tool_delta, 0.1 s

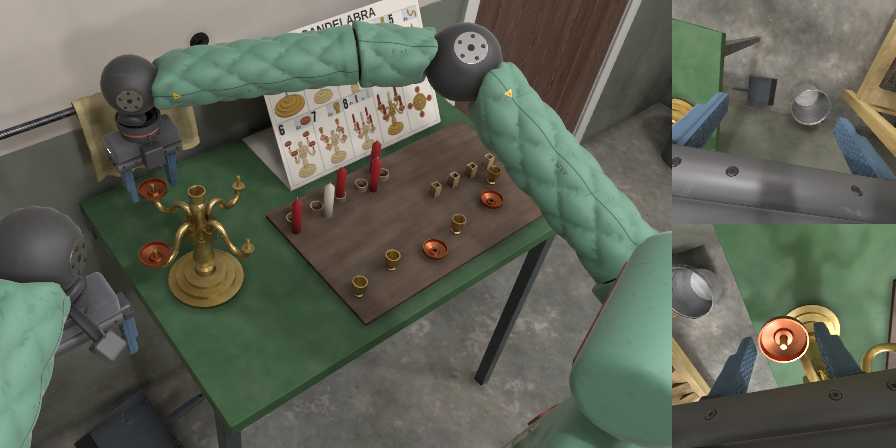R -256 840 839, 3 100 -2, 81 -1 58, 61. L -246 719 414, 0 100 0, -79 0 -62, 110. Base. Camera 1019, 5 74 68, 100 -7 0

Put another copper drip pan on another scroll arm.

R494508473500500500500 B500500500
